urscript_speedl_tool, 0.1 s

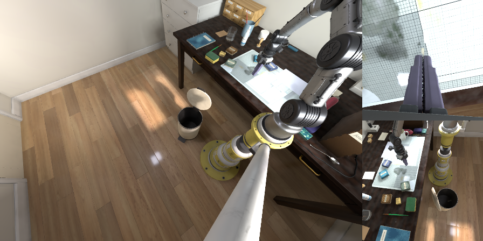R 507 600 667, 0 100 0, 25 0 -97, 1. Camera 1386, 0 89 45, 100 0 0

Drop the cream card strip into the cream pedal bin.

speedl(in_tool([-0.040, -0.009, -0.020, 0.07, 0.06, 0.04]), a=5)
rq_move(255)
